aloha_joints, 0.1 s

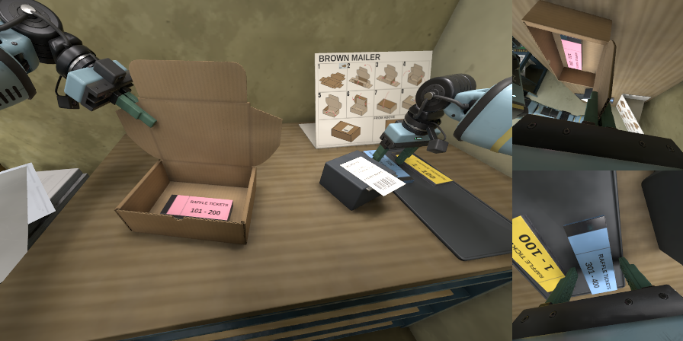R joints 133 47 -95 66 -87 83 11, 668 -399 25, 17 3 -98, -13 99 0, 76. L joints 139 41 -87 62 -43 91 -69, 612 217 185, -9 -70 -71, 99 -14 1, 3. Torso joints 282. Base. Head -1 40. Camera 236 -2 353, 77 -1 -64, -2 -100 0
[2.423, 0.710, -1.511, 1.082, -0.753, 1.596, -1.203, 0.02, 2.324, 0.818, -1.665, 1.147, -1.516, 1.450, 0.199, 0.69, 0.282, 0.000, 0.000, 0.000, -0.017, 0.695]

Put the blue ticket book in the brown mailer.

[2.422, 0.711, -1.511, 1.082, -0.753, 1.595, -1.204, 0.00, 2.324, 0.818, -1.664, 1.147, -1.516, 1.450, 0.199, 0.44, 0.282, 0.000, 0.000, 0.000, -0.018, 0.693]
